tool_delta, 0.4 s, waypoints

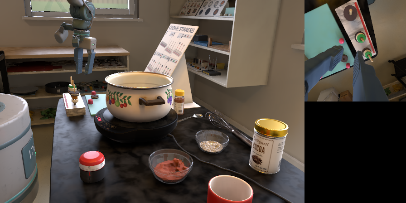R -306 241 1106, -11 99 4, -93 -12 35, 28. Base. Camera 397, 1 32 95, 100 -2 0

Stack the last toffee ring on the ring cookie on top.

R390406578510498514500 B500500500
